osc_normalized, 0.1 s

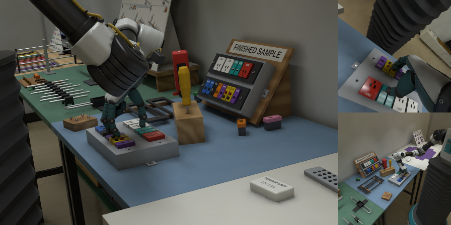R 288 -339 72, 5 -9 -99, -49 87 -10, 55, tips 15 11 124, 24 81 125, 7 82 125, -10 40 64, -22 39 59. Base. Camera -1062 -642 455, 96 14 -25, 12 -99 -10

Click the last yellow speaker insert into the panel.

[-0.007, 0.002, -0.031, 0.000, 0.000, 0.000, -0.16, 0.000, 0.000, 0.000, 0.000, 0.000, 0.000, 0.000, 0.000, 0.000, 0.000, 0.000, 0.000, 0.000, 0.000, 0.000, 0.000, 0.000, 0.000]
